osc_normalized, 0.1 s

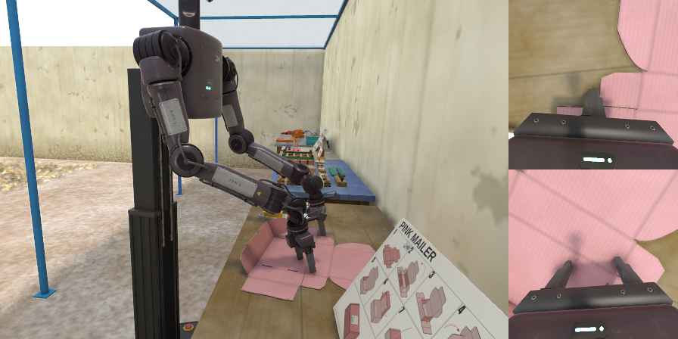R 481 -25 17, 22 15 -96, 56 -83 0, 81. L 514 262 14, 26 0 -96, -2 -100 -1, 0. Base. Camera 587 -1016 520, -28 94 -19, 96 29 2

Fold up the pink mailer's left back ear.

[0.000, 0.000, 0.000, 0.000, 0.000, 0.000, -0.47, -0.004, -0.018, 0.000, 0.000, 0.000, 0.000, 0.99, 0.000, 0.000, 0.000]
